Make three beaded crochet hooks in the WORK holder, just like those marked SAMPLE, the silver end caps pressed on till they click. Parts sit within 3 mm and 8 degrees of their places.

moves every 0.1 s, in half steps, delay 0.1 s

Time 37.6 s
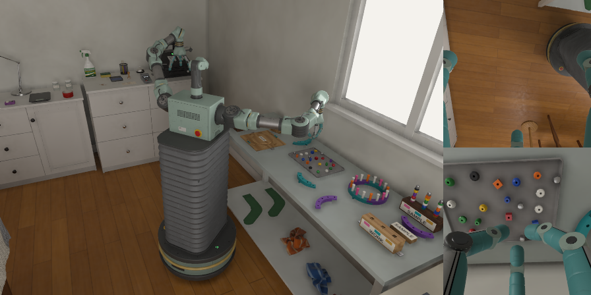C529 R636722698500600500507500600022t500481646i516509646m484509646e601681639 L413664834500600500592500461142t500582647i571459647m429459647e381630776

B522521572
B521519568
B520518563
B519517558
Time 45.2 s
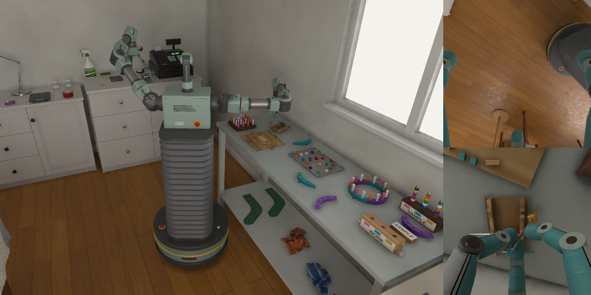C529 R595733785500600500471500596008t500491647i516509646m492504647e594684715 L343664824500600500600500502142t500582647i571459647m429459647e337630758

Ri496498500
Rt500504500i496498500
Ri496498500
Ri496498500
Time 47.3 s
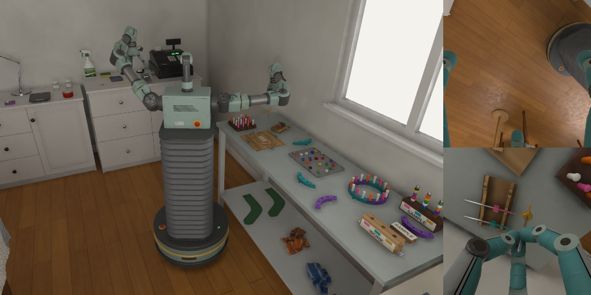C529 R591712794504600500440502580000t500497646i511506646m496504648e592677728 L343664824500600500600500502142t500582647i571459647m429459647e337630758

R501488508500454496500
R501490508500454496500
R501490508500456496500
R501490508500456494500
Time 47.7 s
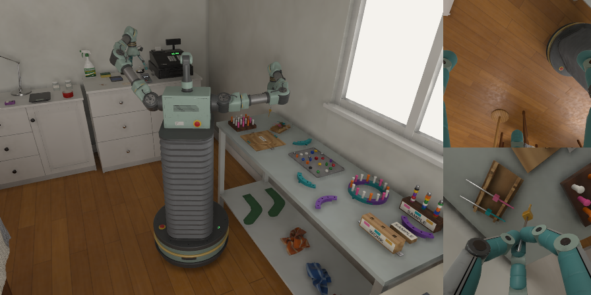C529 R591711796506600502423504563000t500497646i511506646m496504648e592676728 L343664824500600500600500502142t500582647i571459647m429459647e337630758

R503490510498456494500
R503490510498456494500
R503490510500456494500
R501490510500456494500
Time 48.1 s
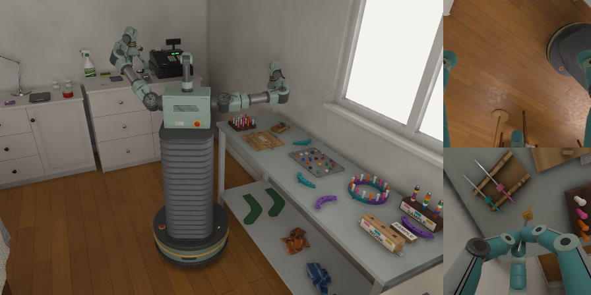C529 R592710798509600503407507537000t500497646i511506646m496504648e592675730 L343664824500600500600500502142t500582647i571459647m429459647e337630758

R501490508500454496500
R501490510500454496500i490495495
R501490510500454496500
R501490510500456494500
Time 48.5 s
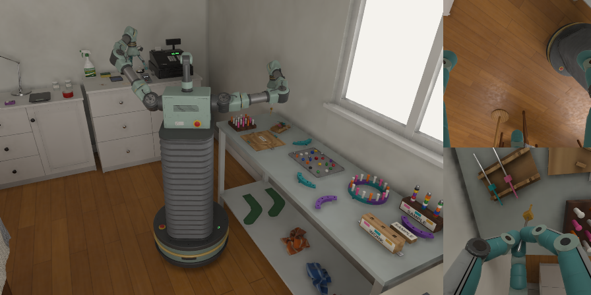C529 R593709800510599506401509513000t500497646i511506646m496504648e591674730 L343664824500600500600500502142t500582647i571459647m429459647e337630758

R503490508498456494500
R503490508498456494500
R503490508500456494500
R501490510500456496500
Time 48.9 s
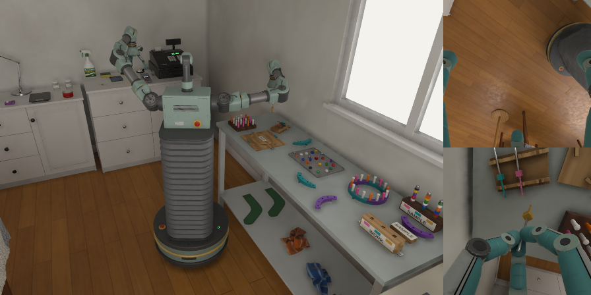C529 R593707802512599508402513486000t500497646i511506646m496504648e591673731 L343664824500600500600500502142t500582647i571459647m429459647e337630758

R501490510500456496500
R501490510500458496500
R501490508500460494500
R502492506500468496500
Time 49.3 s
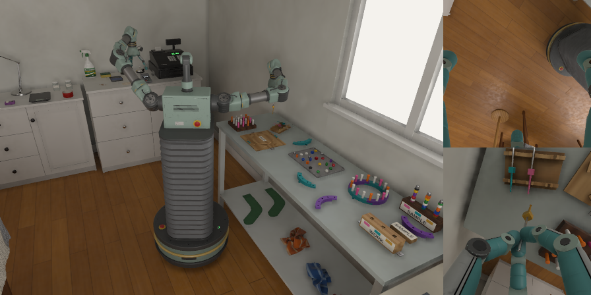C529 R594706804511599511409515460000t500497646i511506646m496505648e591673732 L343664824500600500600500502142t500582647i571459647m429459647e337630758

R500494502500478496500
R500494500500488498500
hold
hold
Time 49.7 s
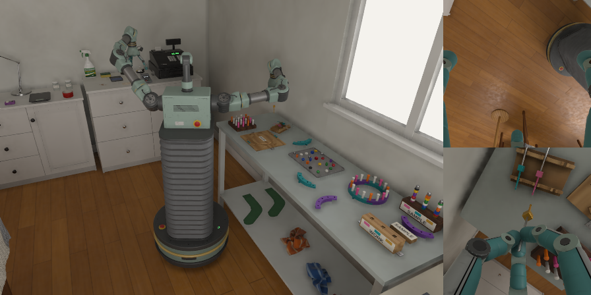C529 R594706806512598513417517446000t500497646i511506646m496505648e591673732 L343664824500600500600500502142t500582647i571459647m429459647e337630758

hold
B499500499
B493496493
B483489481
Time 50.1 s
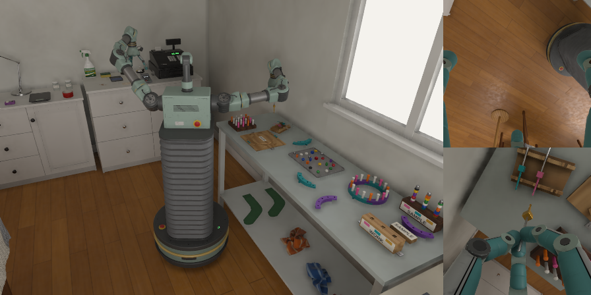C529 R594706806512598513418517446000t500497646i511506646m496505648e591673732 L343664824500600500600500501142t500582647i571459647m429459647e337630758

B470482467
B459476456
B452472448
B448470444
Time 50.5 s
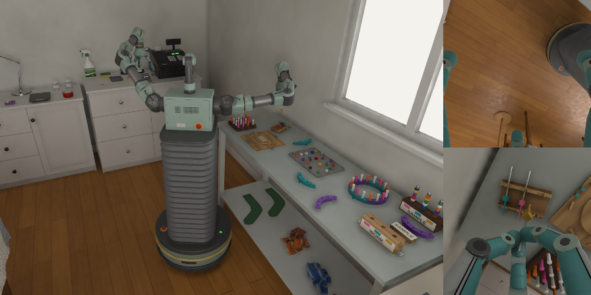C529 R609705782513598512413517454000t500497646i511506646m496505648e600673707 L360665822501600499600499493142t500582647i571459647m429459647e348630755

B448470443
B451472447
B458476454
B467481464
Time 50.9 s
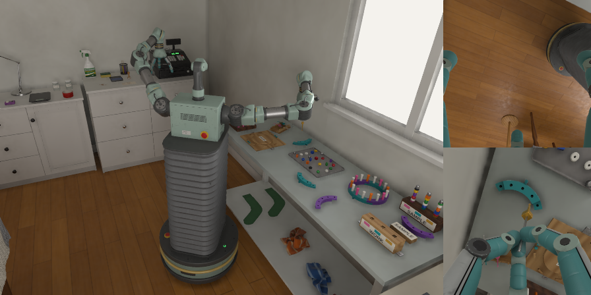C529 R634706730514598510407517469000t500497646i511506646m496505648e611673660 L395663811500600500597500476142t500582647i571459647m429459647e372630750

B479488476
B491494489
B494493491
B489485482
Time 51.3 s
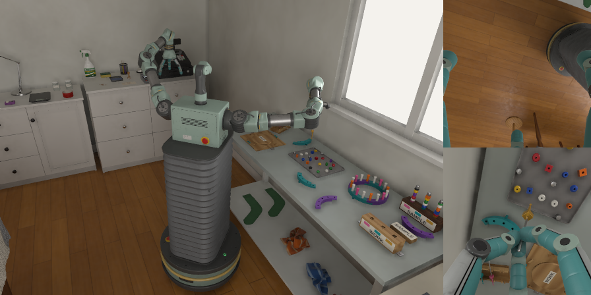C529 R641705705515598509404517476000t500497646i511506646m496505648e614672638 L409663804500600500595500469142t500582647i571459647m429459647e383630746

B479474469
B470464457
B464457449
B461453444
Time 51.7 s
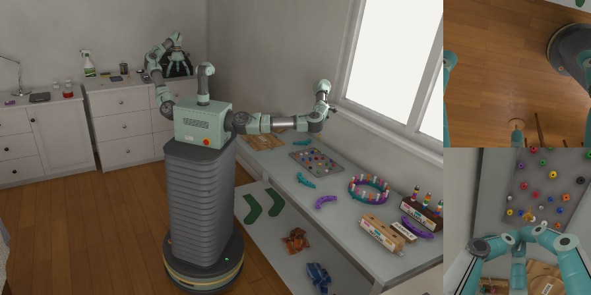C529 R650705682517598506403517484000t500497646i511505646m496505648e618673614 L428665801501600499592499461142t500582647i571459647m429459647e396630741

B460453444
B463457447
Ri490496495 B469463454
B476471464
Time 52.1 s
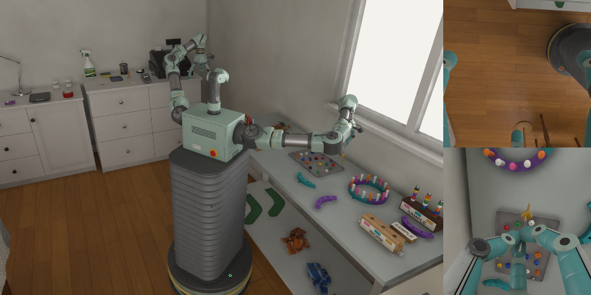C529 R667706626517598505401517501000t500497646i511505646m496505648e622673568 L467663780500600500584500446142t500582647i571459647m429459647e425630730

B484480476
R496496505 B492490488
B496492491
B495484484
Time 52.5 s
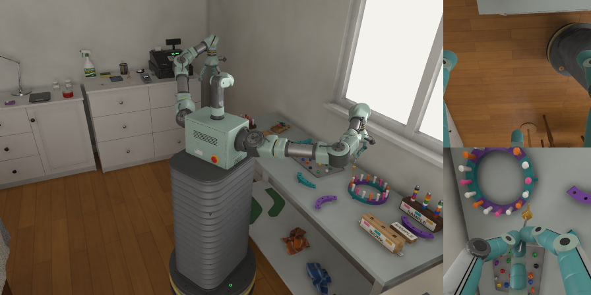C529 R670706601517598504402517508000t500497646i511505646m496505648e622672545 L483663770500600500580500440142t500582647i571459647m429459647e439630723

B490470470
B485458458
B481449449
B479444445
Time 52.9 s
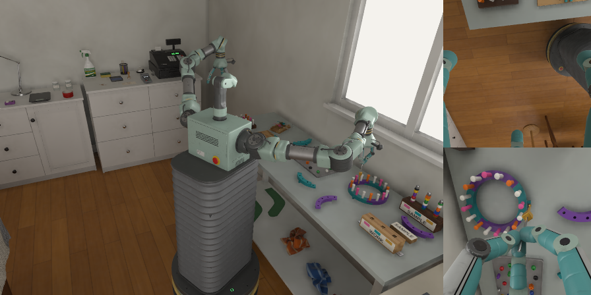C529 R674705579518598501403518516000t500497646i511505646m496505648e622673525 L501665763500600499575499434142t500582647i571459647m429459647e453630716

B479444443
B480447446
B482453451
B485462460
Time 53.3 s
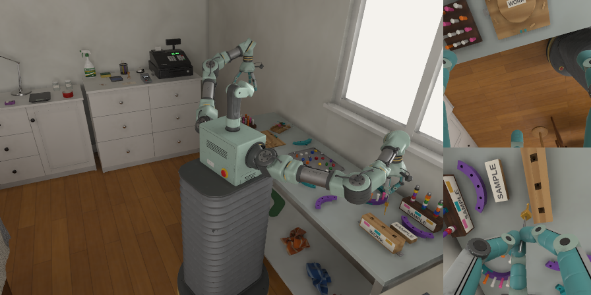C529 R680706524517598499407517532000t500497646i511505646m496505648e619673482 L541663733500600500562500422142t500582647i571459647m429459647e484630699

B490473472
B495486486
hold
hold
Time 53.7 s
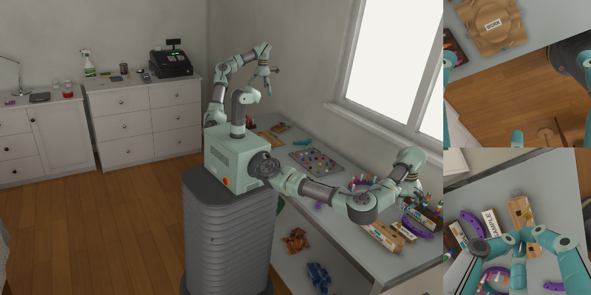C529 R679706496517598498410517540000t500498646i511505646m496505648e615673460 L558663717500600500555500417142t500582647i571459647m429459647e499630688

hold
hold
hold
hold
